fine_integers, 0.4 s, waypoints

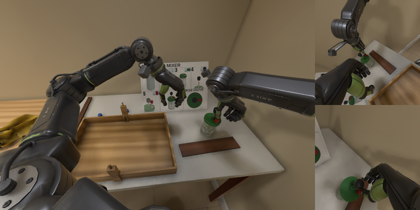R 542 -49 157, -1 0 -100, 66 -75 0, 23, tips 15 28 124, 21 66 126, 4 66 126, -13 66 122, -27 68 109. L 436 158 226, -1 0 -100, -42 91 1, 32, tips 15 -23 124, 21 -70 125, 4 -70 125, -12 -71 122, -28 -73 109. Base. Head 28 41. Camera 98 41 524, 67 35 -66, 47 -88 0
54239,-4905,15704,-29394,-11004,67,2301,1508,2787,12438,2087,6567,12563,361,6609,12575,-1276,6596,12169,-2716,6817,10919,43553,15815,22587,6767,-30549,-91,3152,1517,-2332,12402,2085,-6983,12517,375,-6986,12508,-1248,-7055,12190,-2789,-7296,10912,0,0,0,4887,7127

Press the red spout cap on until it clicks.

54318,-5077,14483,-29211,-11525,87,2329,1482,2763,12436,2089,6558,12564,360,6600,12578,-1274,6617,12175,-2726,6790,10920,43490,15896,22600,6769,-30555,-106,3169,1497,-2289,12434,2087,-6978,12519,372,-6981,12511,-1251,-7050,12193,-2784,-7313,10912,4,-3,-2,4859,7120
